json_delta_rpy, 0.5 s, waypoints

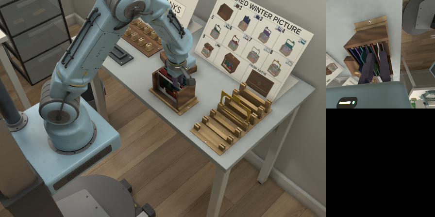R 453 -104 123, 0 0 -100, -100 0 0, 16. Camera -168 -731 1040, 42 48 -77, 74 -67 -1

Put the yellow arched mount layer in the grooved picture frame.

{"arm": {"position": {"x": 0.8, "y": -4.4, "z": 19.1}, "rotation": {"roll": -0.1, "pitch": 0.0, "yaw": 0.0}, "grip": 0.21}}
